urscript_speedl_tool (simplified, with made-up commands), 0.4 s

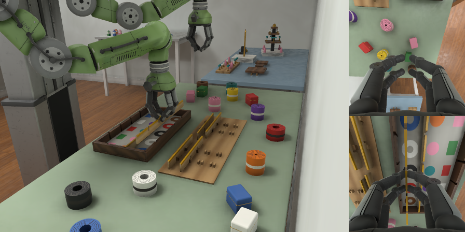R -52 365 904, 1 100 0, -91 1 40, 0, tips 19 -7 146, 18 6 146, -18 5 145, -18 -8 146. L 99 206 1254, -1 100 0, -92 -1 39, 8, tips 18 12 146, 18 -12 146, -18 -12 147, -18 12 147. Base. Camera 439, -1 38 93, 100 3 0

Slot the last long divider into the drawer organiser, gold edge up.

right: speedl(in_tool([-0.001, 0.196, -0.001, 0.02, 0.00, 0.00]), a=5)
right: rq_move(255)
right: set_thumb([0.000, 0.000, 0.000])
right: set_index([0.000, 0.000, 0.000])
right: set_middle([0.000, 0.000, 0.000])
right: set_ring([0.000, 0.000, 0.000])
left: speedl(in_tool([0.001, 0.000, 0.000, 0.00, 0.00, 0.00]), a=5)
left: rq_move(239)
left: set_thumb([0.000, 0.000, 0.000])
left: set_index([0.000, 0.000, 0.000])
left: set_middle([0.000, 0.000, 0.000])
left: set_ring([0.000, 0.000, 0.000])
set_base([0.000, 0.000, 0.000])
